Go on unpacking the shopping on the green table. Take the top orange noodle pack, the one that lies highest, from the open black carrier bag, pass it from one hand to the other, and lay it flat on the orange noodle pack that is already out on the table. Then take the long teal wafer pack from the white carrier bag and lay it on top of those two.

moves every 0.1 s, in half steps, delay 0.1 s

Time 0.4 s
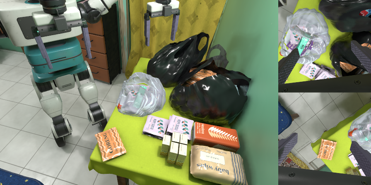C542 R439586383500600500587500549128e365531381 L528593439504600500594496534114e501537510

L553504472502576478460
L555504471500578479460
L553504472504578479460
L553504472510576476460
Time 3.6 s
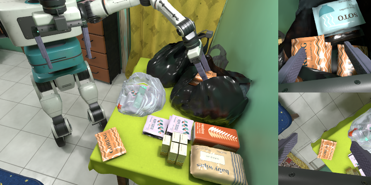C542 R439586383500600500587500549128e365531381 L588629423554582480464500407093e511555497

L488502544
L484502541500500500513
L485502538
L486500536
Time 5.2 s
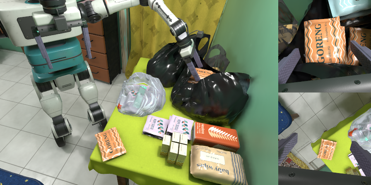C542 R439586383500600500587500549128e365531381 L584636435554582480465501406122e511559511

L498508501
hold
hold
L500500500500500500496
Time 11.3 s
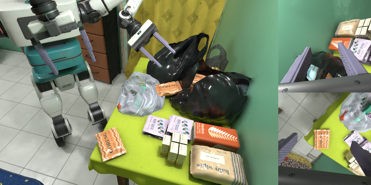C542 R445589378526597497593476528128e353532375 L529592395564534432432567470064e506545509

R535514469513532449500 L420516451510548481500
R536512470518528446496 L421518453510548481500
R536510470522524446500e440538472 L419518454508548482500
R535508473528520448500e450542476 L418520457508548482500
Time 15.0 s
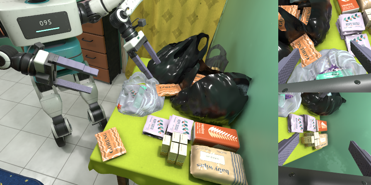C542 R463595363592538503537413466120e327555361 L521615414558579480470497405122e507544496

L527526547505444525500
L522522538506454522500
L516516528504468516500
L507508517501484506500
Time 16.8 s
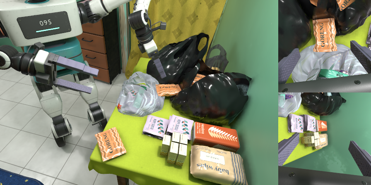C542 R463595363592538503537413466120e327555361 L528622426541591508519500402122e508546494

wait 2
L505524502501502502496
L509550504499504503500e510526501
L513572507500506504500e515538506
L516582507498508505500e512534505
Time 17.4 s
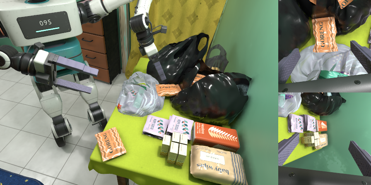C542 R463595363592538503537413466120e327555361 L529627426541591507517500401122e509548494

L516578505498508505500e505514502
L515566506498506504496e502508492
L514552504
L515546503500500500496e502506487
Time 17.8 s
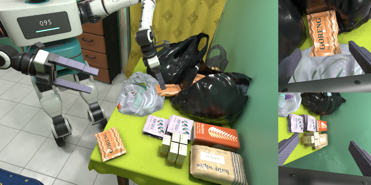C542 R463595363592538503537413466120e327555361 L533644427537593505512500401114e511553494

L517542502e499500478
L517542502500500500496e499502482
L517542502e500504484
L517542502500500500496e499500478
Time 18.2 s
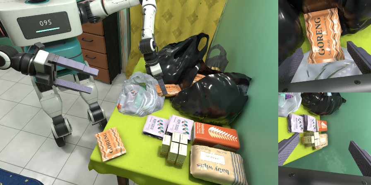C542 R463595363592538503537413466120e327555361 L536654428537593505512500401106e511554490

L515538503e500504479
L513534502498500501496e501510486
L507520501e502508495
Le501504502
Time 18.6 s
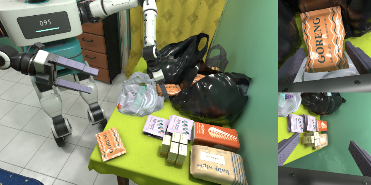C542 R463595363592538503537413466120e327555361 L540663429537593505512500401098e511555485

hold
L500500500500500500496
L502500499
L500500500500500500496
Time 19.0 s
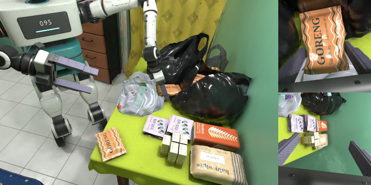C542 R463595363592538503537413466120e327555361 L540664429537593504512500401094e511556485

hold
L500500500500500500496
hold
L500500500500500500496
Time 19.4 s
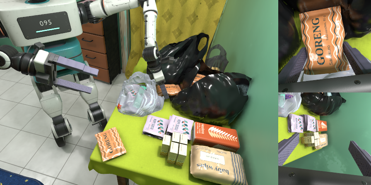C542 R463595363592538503537413466120e327555361 L540664428537593504512500401086e511556485

hold
L500500500500500500496
hold
L500500500500500500496
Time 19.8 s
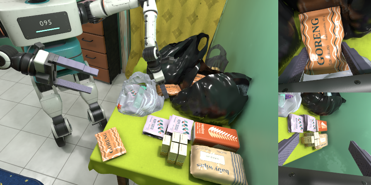C542 R463595363592538503537413466120e327555361 L540664428537593504512500401079e511556485

hold
L500500500500500500496
hold
L500500500500500500496
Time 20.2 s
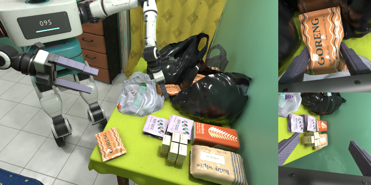C542 R463595363592538503537413466120e327555361 L540664428537593504512500401072e511556485

hold
L500500500500500500496
hold
L500500500500500500496
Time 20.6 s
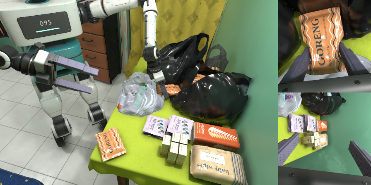C542 R463595363592538503537413466120e327555361 L540664428537593504512500401066e511556485

hold
L500500500500500500496
hold
L500500500500500500496
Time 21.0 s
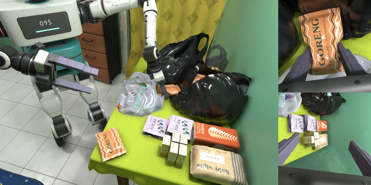C542 R463595363592538503537413466120e327555361 L540664428537593504512500401060e511556485

hold
L500500500500500500496
hold
L500498500
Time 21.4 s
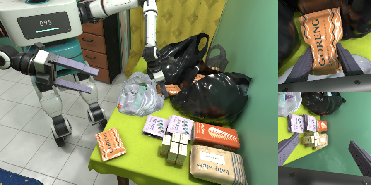C542 R463595363592538503537413466120e327555361 L540664428537593504512500401055e511556485

L497484499
L496468500
L496460500
L496458500
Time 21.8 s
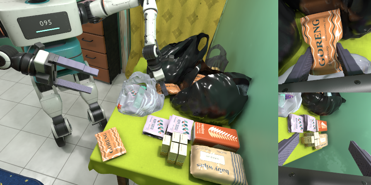C542 R463595363592538503537413466120e327555361 L540660428537593504512500401055e511554487

L495456498
L495454498
L493444499
L492434498
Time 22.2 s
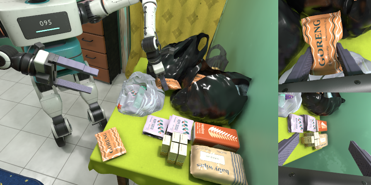C542 R463595363592538503537413466120e327555361 L539650428537593504512500401054e510550490

L492428498
L490426499
L490426499
L490428499
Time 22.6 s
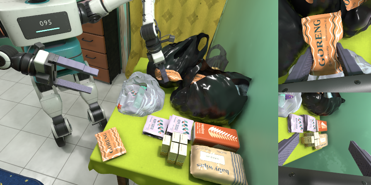C542 R463595363592538503537413466120e327555361 L537635428537593504512500401054e508545495

L493438499502500499500
L496450500
L497472499
hold
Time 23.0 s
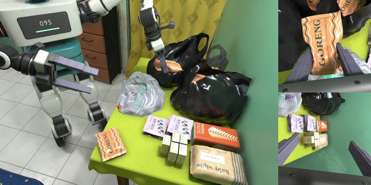C542 R463595363592538503537413466120e327555361 L535621428537593504512500401054e505540498

hold
hold
hold
hold
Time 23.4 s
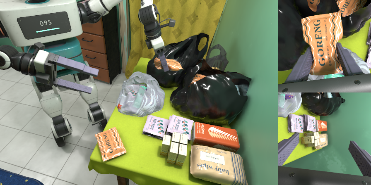C542 R463595363592538503537413466120e327555361 L535620428537593505512500401054e505540498

hold
hold
hold
hold
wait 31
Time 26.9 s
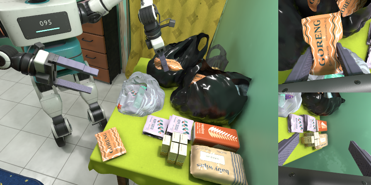C542 R463595363592538503537413466120e327555361 L535620428537593505512500401054e505540498

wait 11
L495492491499510494500
L490486483500522488500
L487480473502532483500e496492498
L483478466503538480500e496492498
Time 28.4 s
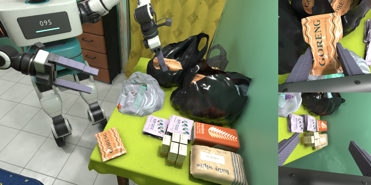C542 R463595363592538503537413466120e327555361 L533618425543590500501500400054e504539498

L481476462502542478500
L480474461502544476500
L478476462503542477500
L479480463505542476500
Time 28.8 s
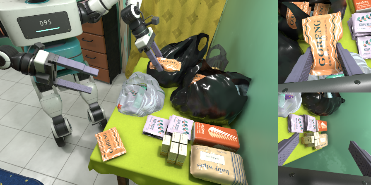C542 R463595363592538503537413466120e327555361 L529613417556582486469505405054e503536497

L479480463505542476500
L478480464506542478500
L477482463506542478500
L477484463507542475500
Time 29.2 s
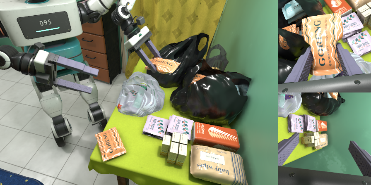C542 R463595363592538503537413466120e327555361 L524608409562572470442517420054e501533497

L477486463507542475500
L478486464507542475500e501502502
L478488464507542475500e502504503
L476490465508542477500
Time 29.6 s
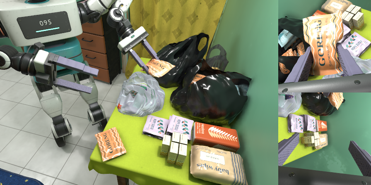C542 R463595363592538503537413466120e327555361 L519605400563562453425534444054e500532496

L473490465509540474500
L475490464509540474500
L474494466509540474500
R501500502 L475494468509540474500e505506504
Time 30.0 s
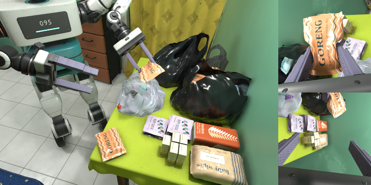C542 R463595363592538503537413466120e327555361 L512603391556553437420555476054e500531495

R512500509500504500500e514494501 L476496470508536477500
R524502523500506500500e526508497 L480498472505532481500
R531502526500508500500 L479498475507532480500
R533500525500510500500 L477498472508536477500
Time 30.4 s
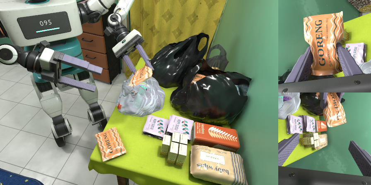C542 R466595367592539500536413465120e330555360 L508603386547549427426567497054e500532496

R528496521500510500500 L472498467508538473500
L472500467508538473500
L473502469508538473500
L472504470507538475500
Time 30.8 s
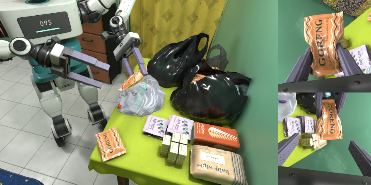C542 R471595370592539495534414463120e336562359 L502603379535546418444580521054e500531494

L475504475506534478500
L482502480504526482500
L488500486503518489500
hold
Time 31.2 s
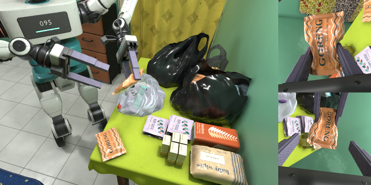C542 R471595370592539495534414463120e336562359 L497604374522545413464586536054e500531492

R501500502
L500500500500500500500
L500500500
hold
hold
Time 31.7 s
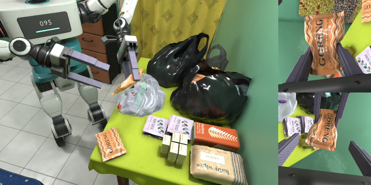C542 R471595370592539495534414463120e336562359 L497604373521545413466586537054e499531492

hold
hold
hold
hold
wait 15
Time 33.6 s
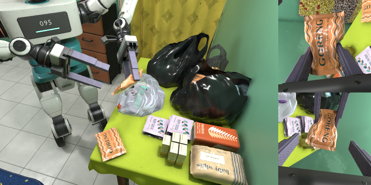C542 R471595370592539495534414463120e336562359 L497604373521545413466586537054e499531492

hold
hold
hold
hold
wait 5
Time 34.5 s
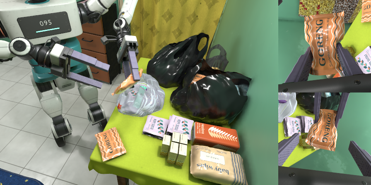C542 R471595370592539495534414463120e336562359 L497604373521545413466586537054e499531492

hold
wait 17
R521512493505500497500
R543526487511498496500
R557536484513498495500
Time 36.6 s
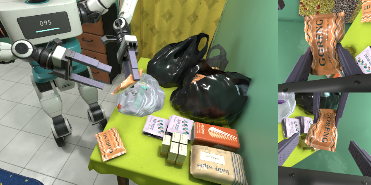C542 R474597369593538497533414461120e337563358 L497604373521545413466586537054e499531492

R560536484513498495500
R554528490510498497500
R545520495e544502509
R538514499e540502510
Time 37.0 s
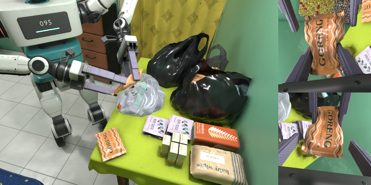C542 R487604366594535501532417454120e349567359 L497604373521545413466586537054e499531492

R534512499499500498496e533504509
R520508498e519504505
Re507506501
R500498500500502500496
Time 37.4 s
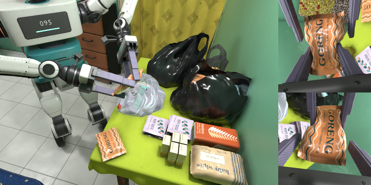C542 R493606366594535501531416455116e356567361 L497604373521545413466586537054e499531492

hold
R500500500500500500496
hold
R500500500500500500496
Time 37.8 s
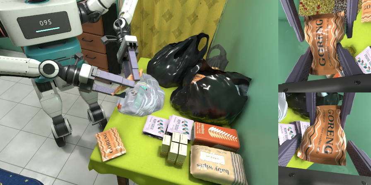C542 R493606366594535501531416455108e356569361 L497604373521545413466586537054e499531492

hold
R500500500500500500496
hold
R500500500500500500496
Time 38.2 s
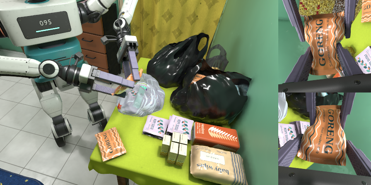C542 R493606366594535501531417455100e356569361 L497604373521545413466586537054e499531492

hold
R500500500500500500496
hold
R498500501500500500496
